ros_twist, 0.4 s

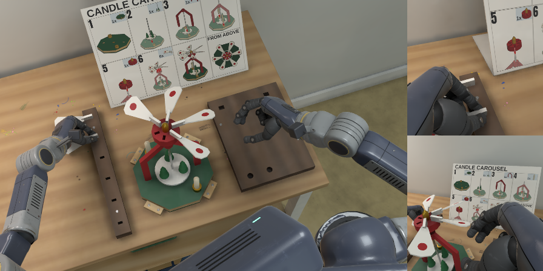R 430 -162 266, 10 67 -74, 99 0 14, 29, tips 15 25 124, 24 69 125, 6 69 125, -10 40 66, -21 39 59. L 659 179 19, 0 -56 -83, -100 0 0, 0, tips 16 -38 124, 16 -54 126, 6 -43 71, -9 -40 63, -21 -39 57. Base. Camera -37 88 1307, 42 -14 -90, -32 -95 -1

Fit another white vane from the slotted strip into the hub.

right_twist: {linear: {x: 0.000, y: 0.000, z: 0.000}, angular: {x: 0.00, y: 0.00, z: 0.00}}
right_gripper: {position: 0.030}
right_thumb: {thumb_x: 0.000, thumb_y: 0.000, thumb_z: 0.000}
right_index: {index_x: 0.000, index_y: 0.000, index_z: 0.000}
right_middle: {middle_x: 0.000, middle_y: 0.000, middle_z: 0.000}
right_ring: {ring_x: 0.000, ring_y: 0.000, ring_z: 0.000}
right_little: {little_x: 0.000, little_y: 0.000, little_z: 0.000}
left_twist: {linear: {x: -0.016, y: -0.003, z: 0.140}, angular: {x: 0.01, y: 0.04, z: 0.00}}
left_gripper: {position: 0.000}
left_thumb: {thumb_x: -0.001, thumb_y: 0.010, thumb_z: 0.003}
left_index: {index_x: -0.002, index_y: -0.011, index_z: 0.004}
left_middle: {middle_x: 0.000, middle_y: 0.000, middle_z: -0.010}
left_ring: {ring_x: -0.002, ring_y: 0.000, ring_z: -0.006}
left_little: {little_x: -0.001, little_y: -0.002, little_z: -0.008}
cmd_vel: {linear: {x: 0.000, y: 0.000}, angular: {z: 0.000}}
